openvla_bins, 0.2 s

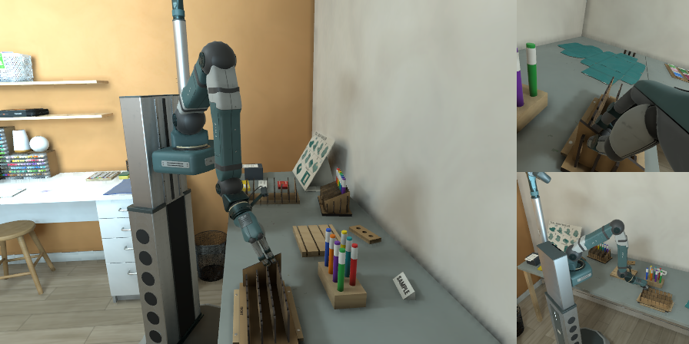R 32 230 847, 49 86 14, 2 15 -99, 2, tips 15 37 124, 20 54 126, 4 54 125. Base. Camera 534, -2 -97 -26

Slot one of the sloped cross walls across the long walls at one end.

128 128 128 128 128 128 21 128 127 128 128 130 128 128 129 128 128 128 128
